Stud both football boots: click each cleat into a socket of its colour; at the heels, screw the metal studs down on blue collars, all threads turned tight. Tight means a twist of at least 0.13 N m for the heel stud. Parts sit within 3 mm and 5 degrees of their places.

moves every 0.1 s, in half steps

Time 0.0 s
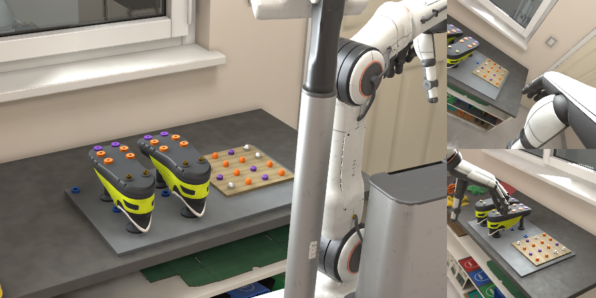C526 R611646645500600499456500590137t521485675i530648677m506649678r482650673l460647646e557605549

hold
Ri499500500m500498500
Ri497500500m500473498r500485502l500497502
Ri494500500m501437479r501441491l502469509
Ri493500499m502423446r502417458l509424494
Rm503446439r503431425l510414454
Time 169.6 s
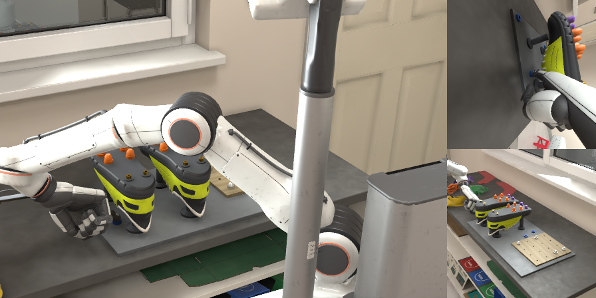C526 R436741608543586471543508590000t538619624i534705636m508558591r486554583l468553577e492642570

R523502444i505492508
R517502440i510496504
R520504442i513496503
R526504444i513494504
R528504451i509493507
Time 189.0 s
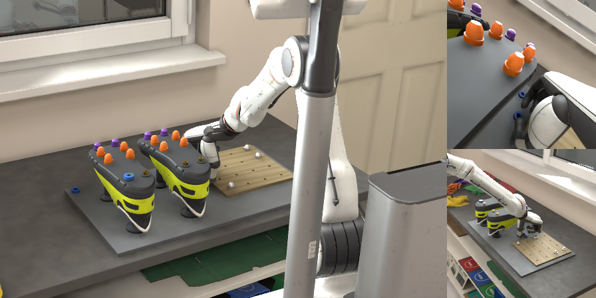C526 R491739698489599496434496575014t524542654i525591657m509562605r486557594l470556585e548618597

R498514496
R498516499
R500512500
hold
R501500498
hold
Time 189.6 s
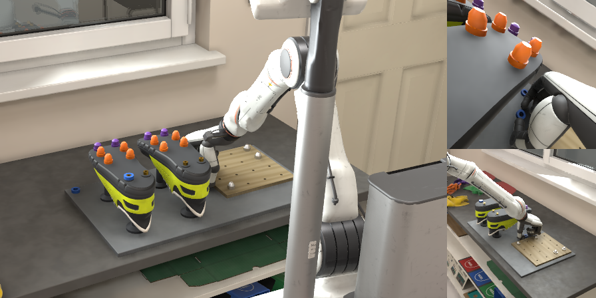C526 R490743698489599495434496575014t525542654i525591657m509562605r486557594l470556585e547619599

hold
Rt500505501i501495500
Rt500510501
Ri500495500
Rt500502500i500495500
Rt500497499i500497499r500500499
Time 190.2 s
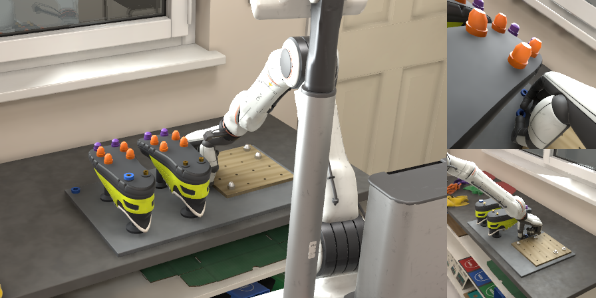C526 R490742698489599495434496575006t524548655i525587658m509562605r486557594l470556585e547619599

Rt500498498i500496497m500500496r500500496l500500496
Rt500500499l501500496
Rt501503499i501496499m500500495r500500496
Ri500497500m500500495r500500496l501501496
Rr500500496
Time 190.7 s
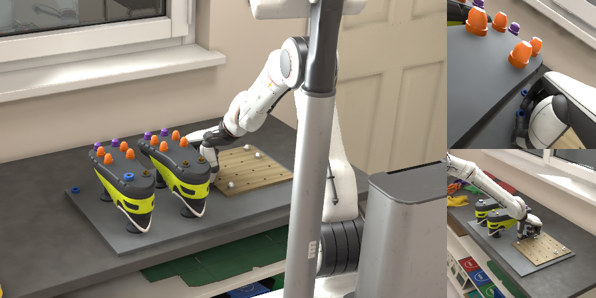C526 R490743698489599495434496575006t525546654i525585656m509562598r486557588l470556579e547619599

Rm500500496r500501496l500501497
Rm500500496r500501497l500501497
hold
Rt500503499m500501498r499502498l500501498
R501494498
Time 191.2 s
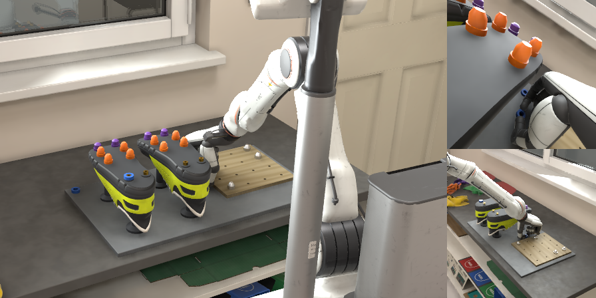C526 R490743697489599495434496575007t525546654i525585656m509563593r486559583l469558575e547619599

R501488498
R502480501
R502474504502500501500
R499460507506500502500
R496444512510500503500
